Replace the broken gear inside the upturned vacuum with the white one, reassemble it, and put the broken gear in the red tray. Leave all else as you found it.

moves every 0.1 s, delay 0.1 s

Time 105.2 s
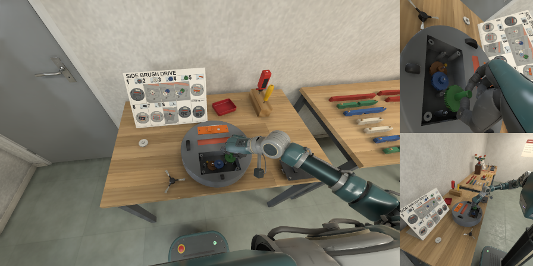C554 R538649329501598518408494539002t518534606i518558608m507545563r490542556l478542551e614593253

R538500515
R529505512
R518509507
R507509503
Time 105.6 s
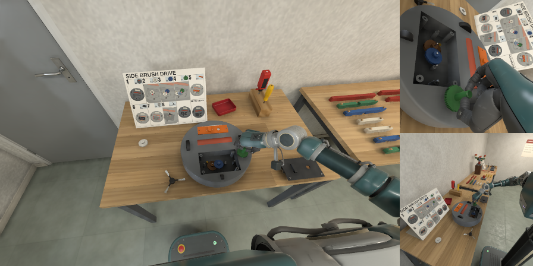C554 R552650334500598518408493539002t518534606i518558608m507545563r490542556l478542551e618584253

R501507500
hold
hold
hold
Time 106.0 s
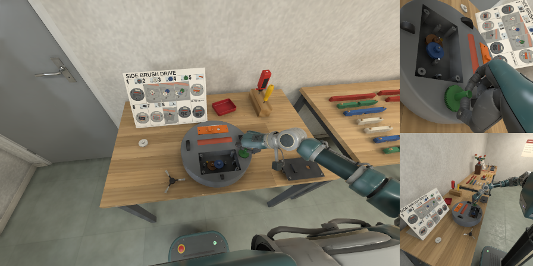C554 R554653335500598518408493539002t518534606i518558608m507545563r490542556l478542551e618586252

Rt500503499i501497499
Rt500500499i500499500
Rt500499500i500501500
Rt500498500i500502500
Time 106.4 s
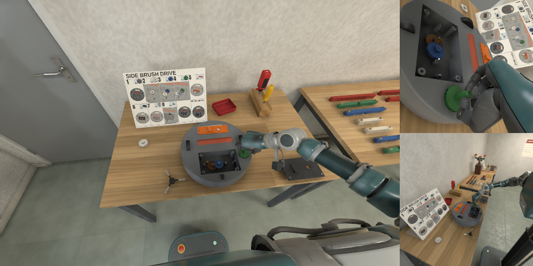C554 R554653335501598518408493539003t518533606i518559608m507545563r490542556l478542551e618585252

Rt500497500i500502499
Rt500497500i500503499
Rt499496500i499505499m500499504r500500503l500499503
Ri499505500m500498507r500499504
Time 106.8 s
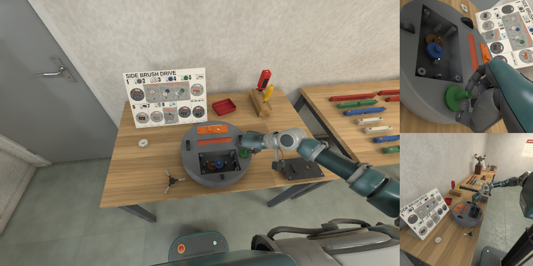C554 R554653335501598518408493539008t518530606i518562607m507545563r490542556l478542551e618585252

Rm500499509r500498507l501498506
Rl500499504
R499496499m500501505r500500504l500500503
R499491499r500500502l500500502
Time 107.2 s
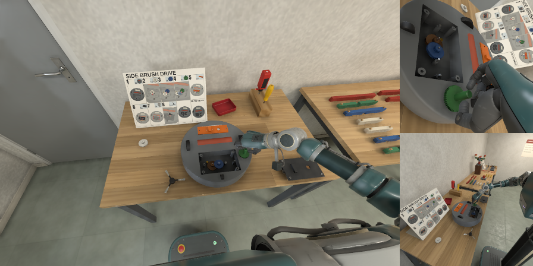C554 R554653335501598518408493539012t517528606i517566608m507543572r490540563l478540557e618585252

R496486498r500500502
R489484496
R478487492r500500502l501500501
R465495487
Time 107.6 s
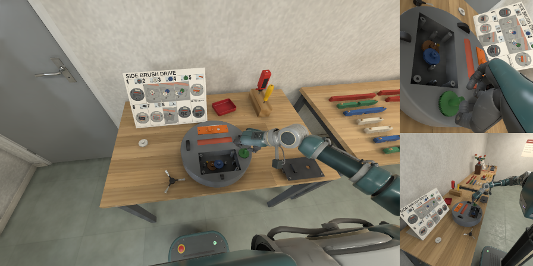C554 R551647334501598518408493539012t517528606i517566608m507544574r490541565l478540558e619583253

R455500485
R452502484l500500501
R458509486
R468521489e480532498
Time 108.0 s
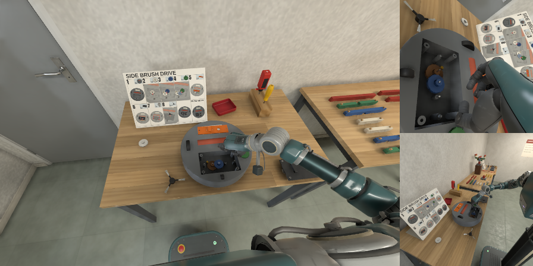C554 R533647328501598518408494539012t517528606i517566608m507544574r490541566l479539559e614593255

R478526492
R488525495
R495518497
R498508498
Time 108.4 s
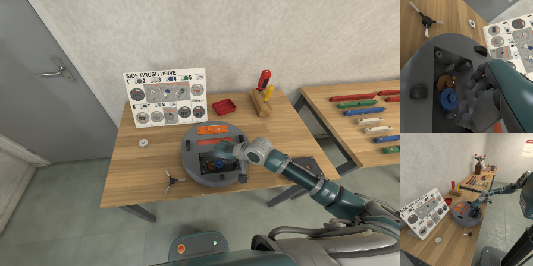C554 R525658326501598518408494539012t517528606i517566608m507544574r490541566l478539560e607604254

hold
R499500499
hold
R499504498
R498511497
